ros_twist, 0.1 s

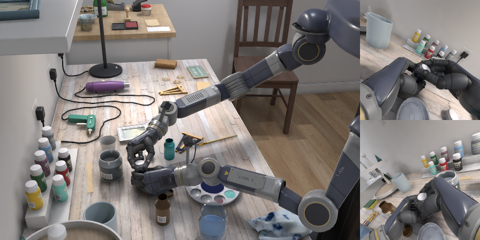R 660 -4 73, -3 91 -41, 99 7 8, 0, tips 20 39 121, 16 61 123, 6 46 62, -10 43 56, -22 41 51. L 671 -27 33, 52 -74 -41, -83 -55 -8, 5, tips 17 -35 122, 21 -56 123, 7 -55 123, -10 -44 57, -21 -41 52. Camera 693 847 768, -14 -84 -53, -99 16 2

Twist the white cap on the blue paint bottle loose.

right_twist: {linear: {x: -0.004, y: -0.002, z: 0.000}, angular: {x: 0.04, y: -0.03, z: 0.06}}
right_gripper: {position: 0.000}
right_thumb: {thumb_x: 0.000, thumb_y: 0.000, thumb_z: 0.000}
right_index: {index_x: 0.000, index_y: 0.000, index_z: 0.000}
right_middle: {middle_x: 0.000, middle_y: 0.000, middle_z: 0.000}
right_ring: {ring_x: 0.000, ring_y: 0.000, ring_z: 0.000}
right_little: {little_x: 0.000, little_y: 0.000, little_z: 0.000}
left_twist: {linear: {x: -0.003, y: 0.002, z: 0.001}, angular: {x: -0.01, y: 0.01, z: -0.06}}
left_gripper: {position: 0.000}
left_thumb: {thumb_x: 0.000, thumb_y: 0.000, thumb_z: 0.000}
left_index: {index_x: 0.000, index_y: 0.000, index_z: 0.000}
left_middle: {middle_x: 0.000, middle_y: 0.000, middle_z: 0.000}
left_ring: {ring_x: -0.001, ring_y: 0.001, ring_z: -0.011}
left_little: {little_x: 0.000, little_y: 0.000, little_z: 0.000}
